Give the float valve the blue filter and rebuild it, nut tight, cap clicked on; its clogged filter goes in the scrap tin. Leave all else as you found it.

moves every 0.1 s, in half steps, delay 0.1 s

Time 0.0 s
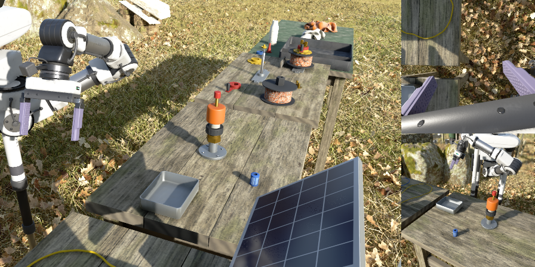C528 R418612443495590458401500512110e441597548

hold
R500496500
R500484500e500484500
R500468500e500466500
R500452500e500452500
R500444500e499448498
R500444500e499448498
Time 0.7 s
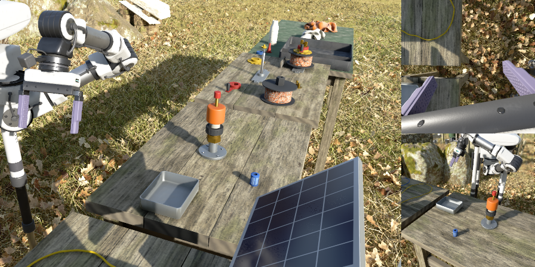C528 R418606443495590458401500512110e441591547

R500446500e499450498
R500454500e500454500
R500454500e500454500
R500456500e500454500
R500456500e500456500
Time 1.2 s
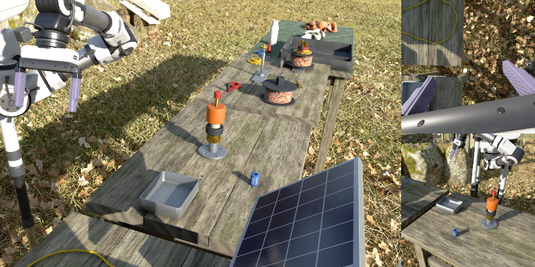C528 R418593443495590458401500512110e441579547

R500466500e501460502
R500480500e502472504
hold
hold
hold
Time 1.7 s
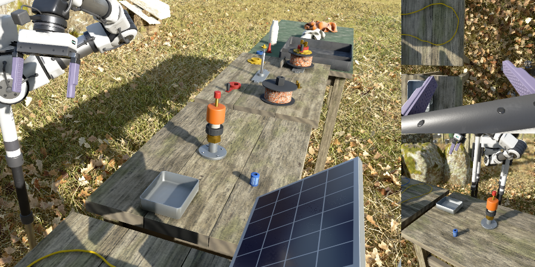C528 R418586443495590457401500512110e441571548

hold
hold
R520502515499488498460
R541508532497474497460
R569512554493458494460
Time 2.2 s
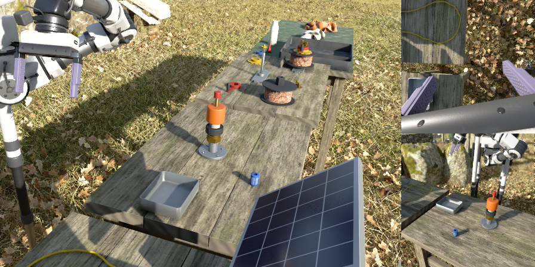C528 R421587444498590457400501507107e441571549

R587516570492446493462
R599518578491440489500
R602520579491440489500
R602520579491442489500
R602518579491442489500e448518565
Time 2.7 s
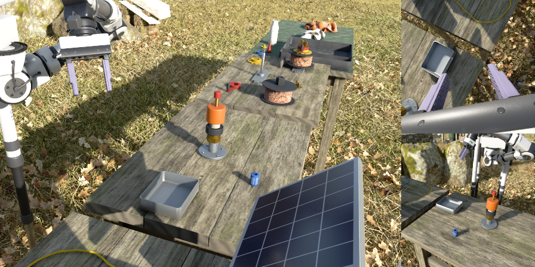C528 R443591462525586455408507461062e429574570

R600520580490442487500
R600518580487444486500
R601518582489446485500
R601518582488448483500
R601520582488448483500
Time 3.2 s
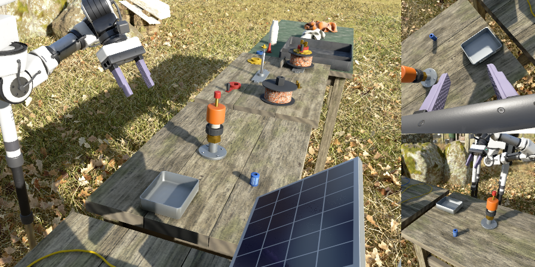C528 R469595482554577466438509422062e416579584

R600520580488450483500
R601518582487452482500
R600516580486454480500
R599518582488454479500e500526509
R595518578489458481500e508526503
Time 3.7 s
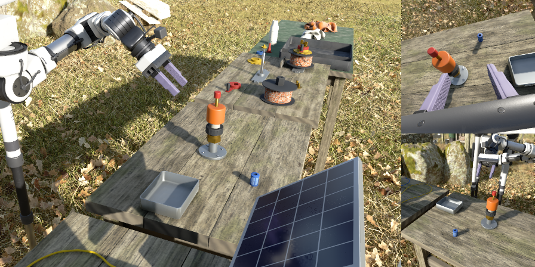C528 R494600502575564485476505403062e410582590

R580516565492466482500
R559508548493476485500
R532504523497486493500
R512502508
hold
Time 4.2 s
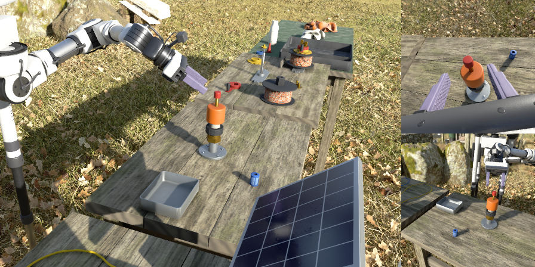C528 R509603514583555499499500400062e411587591

hold
hold
R518508496500500500478
R536514497
R548520496
R548518498
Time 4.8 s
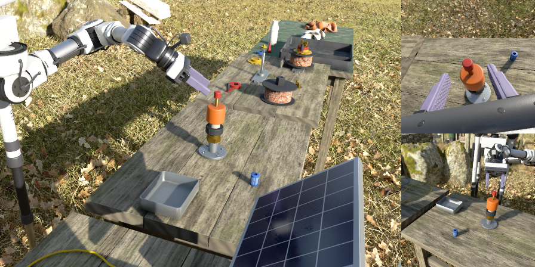C528 R512604514583555499499500400062e414588589

R534512498
R522506499499500498469
R512500501
R507500501
R504500498
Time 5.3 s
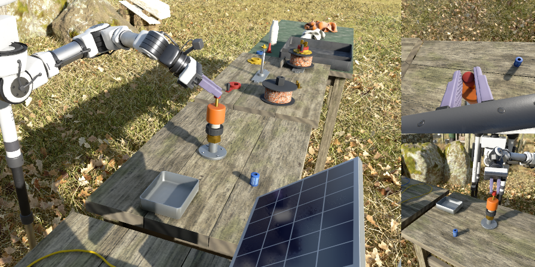C528 R520607514583555499499500400018e418590587

hold
hold
R502488499
R499476498
R497466488
R493464475501502497500
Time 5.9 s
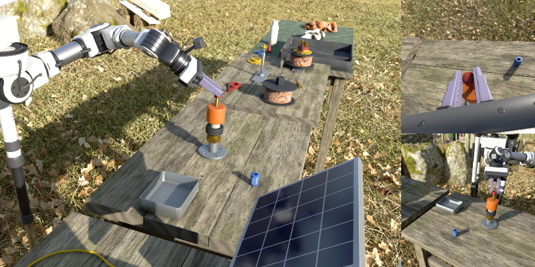C528 R520605514583555499499500400018e418589587

R488502450502506499500
R482532431500512500500
R479560424500516500500
R481574429500518500500
R485588439500520500500e519542494
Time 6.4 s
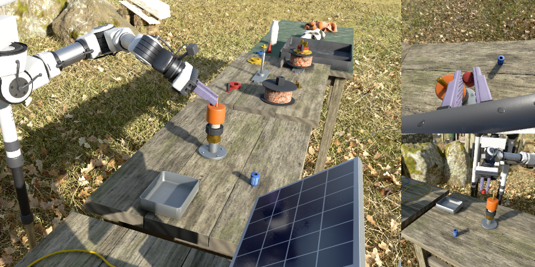C528 R516610499583555492491500400018e423589583

R486596449498520501500e513548499
R488600459498520501500
R490604467500520500500
R494606476500520500500
R494604483500518500500
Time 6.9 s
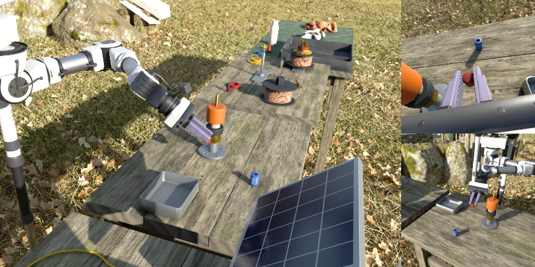C528 R513634488581555478474500403018e426603583

R498592490498516501500e489554509
R498578496500512500500e490538507
R500554500
R499536498
R500518500
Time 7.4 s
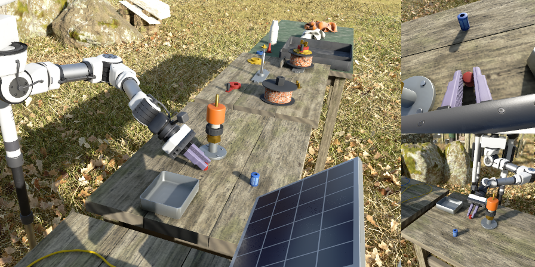C528 R513654486578555470464500407018e424615585

hold
hold
R500502500501500502514
R500500500
R500498500
hold
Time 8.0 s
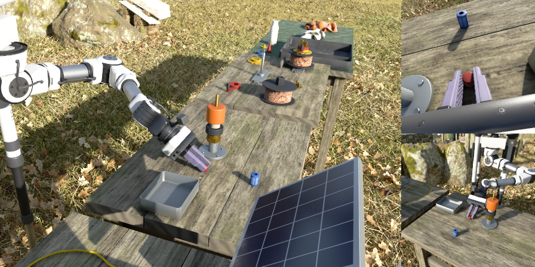C528 R513654486578555470464500407025e424617584

R500498500
hold
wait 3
R494476507500496500540
R485450516500492500540
R468432532500486500540e478460523
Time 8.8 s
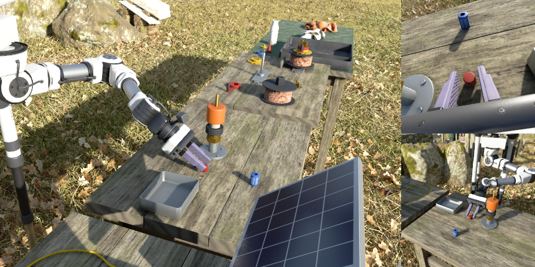C528 R512651487579555472466500406032e424616585

R456430548500482500540e466456531
R453430561499480498529e454458534
R458430567499480498500e450456534
R472432574499480498500
R493438576500480500500
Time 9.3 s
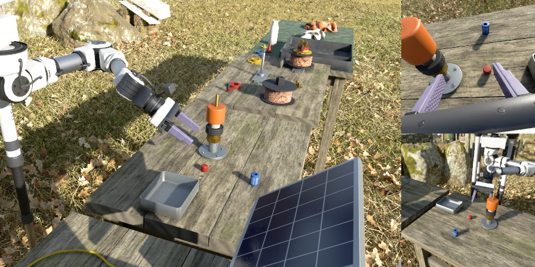C528 R502634501583554483481500402079e415606592

R530446566502480499500
R560460550502482499500
R579478530499484498500
R579490515499486498500
R560498506e537496475
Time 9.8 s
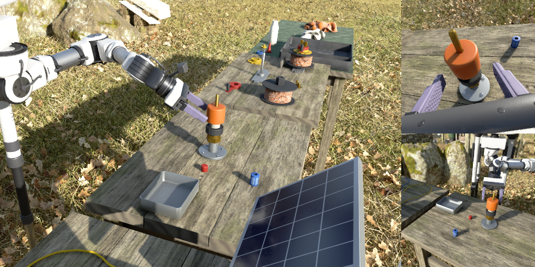C528 R513624513585553496496500400079e412600593

R538498501502496499470e523490483
R518498501
hold
hold
R500500500
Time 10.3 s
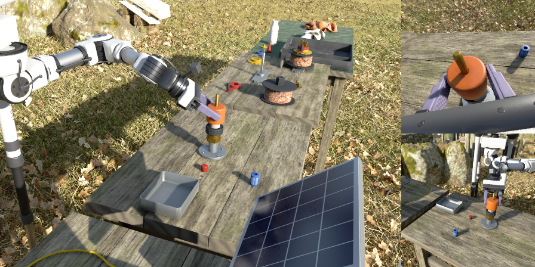C528 R520623514585553499499500400055e418599589

hold
hold
R500500500500500500494
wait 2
R500480500
R500456500
R499424498500504500500
R499402498500508500500
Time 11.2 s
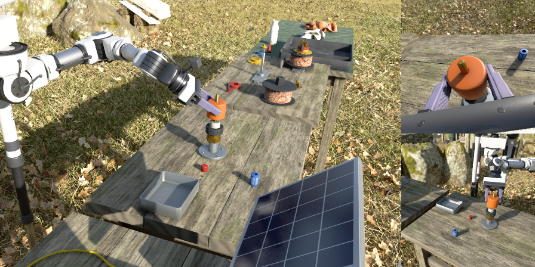C528 R520618514585553499499500400054e418597589

R500388500499512498500e484446499
R502392499499514498500
R509418509500512500500
R517454523500510500500
R529502544498512501500
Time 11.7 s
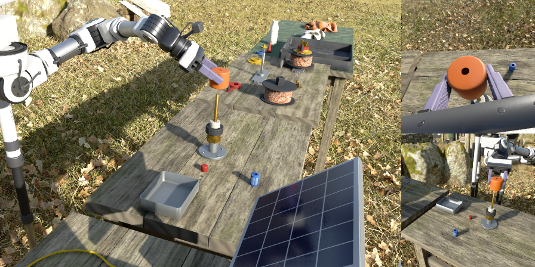C528 R521594515584553491489501401054e415586588

R538544560497516499500
R541574567499518498500
R539588561499518498500
R534594555500516500500
R532598551500516500500
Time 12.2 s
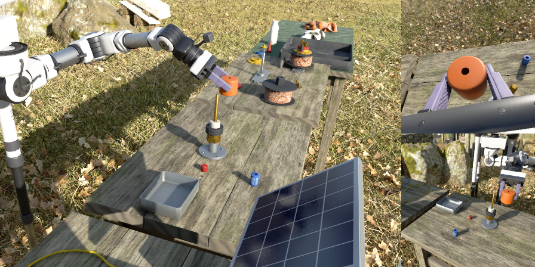C528 R530608529582553479475500403054e411598593

R530602546500518500500
R525606541500518500500e491566504
R519608533500516500500e492562501
R516608526500514500500e493558499
R510602517500512500500
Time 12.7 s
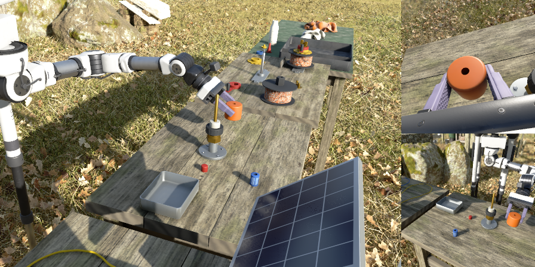C528 R537635539578553467461500408054e408615595

R507586510500510500500
R502562504
R500540500
hold
R498506501
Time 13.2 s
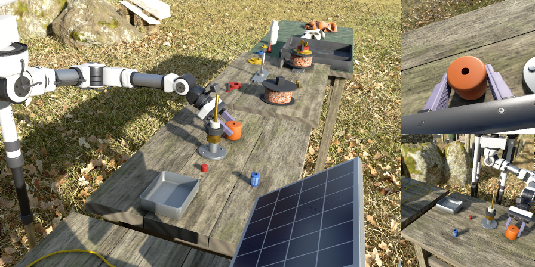C528 R538652541576553463456500410054e408626594

R500500500
hold
hold
R500504500
R500506500
hold
hold
R500502500500500500514
R500500500
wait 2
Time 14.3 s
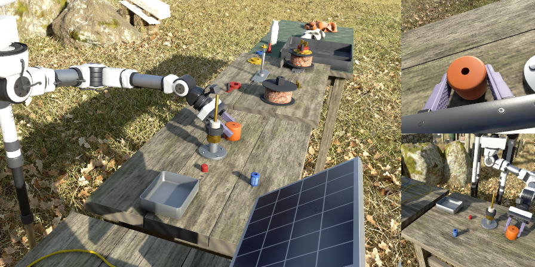C528 R538652541576553463456500410059e407627594

R500498500
hold
hold
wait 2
R475496509500502500510
R448490517501504502500
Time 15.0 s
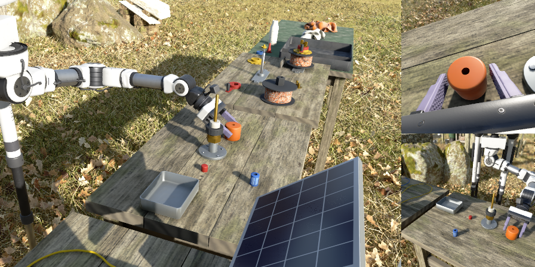C528 R538652541576553463456500410068e407626594

R423476515501506502500
R413462498501508502500
R415448477501510502500
R424442458502512504500
R439440438500512504500
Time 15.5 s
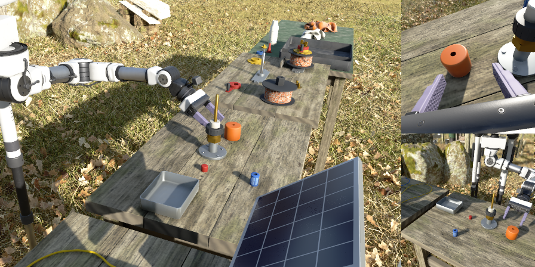C528 R520644542574554460452501412078e393624601

R454444424500510504500
R481456410502510504500
R505472405501510502500
R532498415501508502500
R545516435501506502500
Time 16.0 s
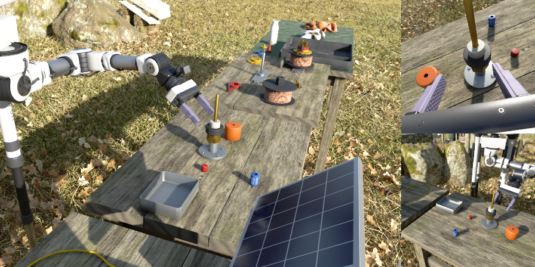C528 R512632522569556454444500417078e397615601

R541520459
R526514479500502500466
R512506492
R505502496
hold
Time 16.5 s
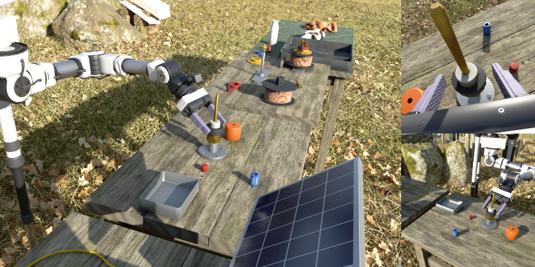C528 R519635513567557452442500419069e408615595

hold
hold
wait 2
R500500500500488500500
R501500502500474500500
R501502502501454502500
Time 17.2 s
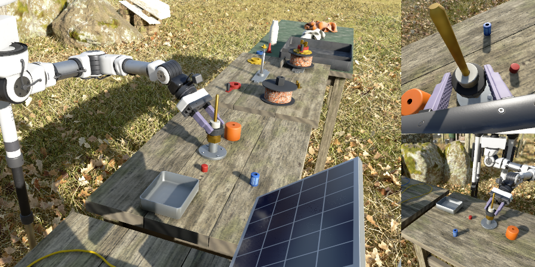C528 R520636513568557453443500418052e408615595

R501502502501442502500
R502502504503434501500
R502502504503434501500
R502502504502434499500
R500500504502436499500
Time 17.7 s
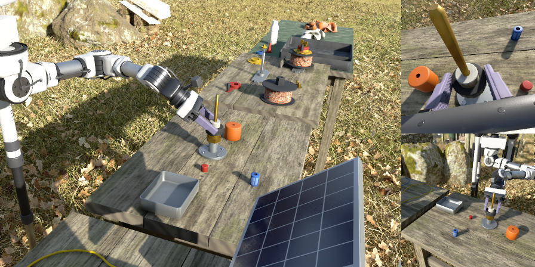C528 R520635514582557489487500401052e416614591

R499500503502446499500
R499500503502460499500
R500500500503478501500
hold
hold
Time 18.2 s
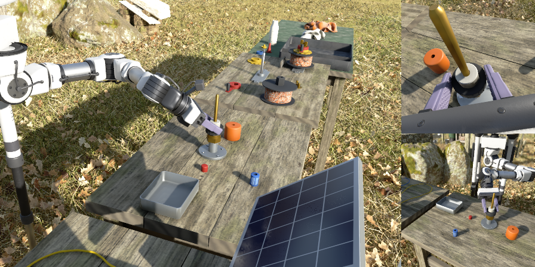C528 R520635514579557522527499404052e429612580

hold
R500500500503500501510
R500500500503500501507
hold
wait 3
R497510499
